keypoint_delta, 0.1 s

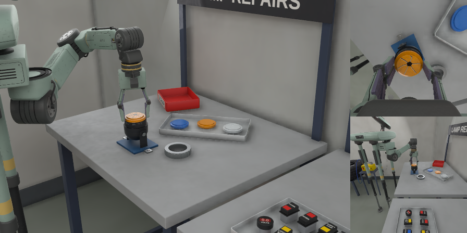R -148 501 1295, 0 100 0, 98 0 17, 67. Base. Camera 615, -1 37 93, 100 3 0

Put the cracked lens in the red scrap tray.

R501489504505500500496500499 B500500500
